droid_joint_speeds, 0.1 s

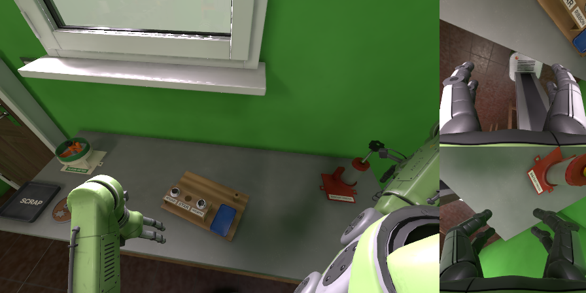R joints 62 -3 95 26 110 159 103, 291 -594 274, 1 -1 -100, 57 -82 1, 69, tips 19 -43 147, 18 43 147, -18 42 147, -18 -42 147. L joints -3 -60 94 85 105 165 -162, 343 182 202, 0 0 -100, 0 -100 0, 126, tips 18 74 147, 18 -74 147, -18 -74 147, -18 74 147. Torso joints 798. Base. Camera 109 -18 805, 67 -15 -73, -22 -98 0

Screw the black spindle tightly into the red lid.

[0.01, -0.08, 0.03, 0.05, 0.01, -0.01, 0.00, 0.45, 0.000, 0.000, 0.000, 0.000, 0.000, 0.000, 0.000, 0.000, 0.000, 0.000, 0.000, 0.000, 0.01, 0.00, -0.01, 0.01, 0.01, 0.00, -0.01, 0.00, 0.000, 0.000, 0.000, 0.000, 0.000, 0.000, 0.000, 0.000, 0.000, 0.000, 0.000, 0.000, 0.000, 0.000, 0.000, 0.00]
